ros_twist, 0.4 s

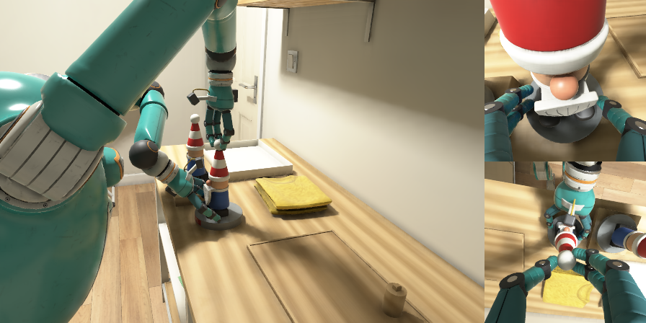R 445 40 222, 0 0 -100, 1 100 0, 18, tips 0 -18 145, 12 17 146, -12 17 146. L 428 45 40, 70 -19 -68, -33 -94 -7, 91, tips 0 55 145, 12 -54 147, -12 -54 147. Base. Camera 43 -727 499, 49 80 -35, 86 -51 3

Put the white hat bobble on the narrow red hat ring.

right_twist: {linear: {x: 0.002, y: -0.001, z: 0.000}, angular: {x: 0.00, y: -0.01, z: 0.44}}
right_gripper: {position: 0.021}
right_thumb: {thumb_x: 0.000, thumb_y: -0.050, thumb_z: 0.019}
right_index: {index_x: 0.000, index_y: 0.041, index_z: 0.012}
right_middle: {middle_x: 0.000, middle_y: 0.037, middle_z: 0.012}
left_twist: {linear: {x: 0.000, y: 0.000, z: 0.000}, angular: {x: 0.00, y: 0.00, z: 0.00}}
left_gripper: {position: 0.088}
left_thumb: {thumb_x: 0.000, thumb_y: 0.002, thumb_z: 0.001}
left_index: {index_x: 0.000, index_y: 0.000, index_z: 0.000}
left_middle: {middle_x: 0.000, middle_y: 0.000, middle_z: 0.000}
cmd_vel: {linear: {x: 0.000, y: 0.000}, angular: {z: 0.000}}
